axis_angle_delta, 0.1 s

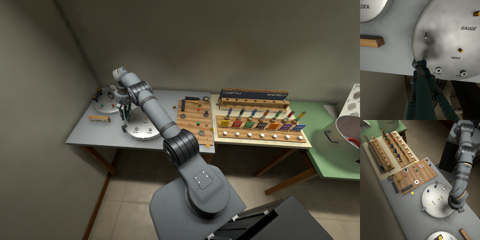R 707 171 113, -6 24 -97, 21 -94 -25, 22. Base. Head -28 51. Camera 6 133 832, 55 -29 -78, -47 -88 0

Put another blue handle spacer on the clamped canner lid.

position: 0.1 0.0 -1.9; rotation: 0.58 -0.80 -0.15 0.1; gripper: 1.5
base: 0.0 0.0 0.0
